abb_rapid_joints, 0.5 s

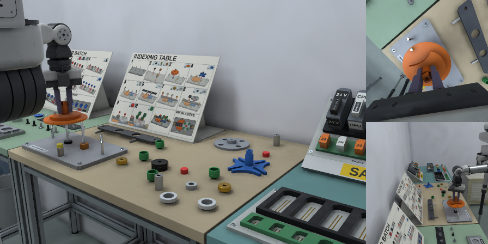R joints -98 105 92 100 75 85 112, 586 380 124, 0 0 -100, 92 -38 0, 20. Torso joints 594. Base. Camera -24 -594 368, 75 61 -26, 63 -78 -2
MoveAbsJ [-98.2,105.1,92.1,99.5,75.3,85.2,112.0], vmax, fine, tool0;
g_MoveTo 20.0;
Set_torso [593.6];
Set_base [0.0,0.0,0.0];

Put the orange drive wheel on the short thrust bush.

MoveAbsJ [-98.1,104.1,93.4,100.0,76.6,84.1,111.7], vmax, fine, tool0;
g_MoveTo 11.5;
Set_base [-0.1,0.0,0.0];
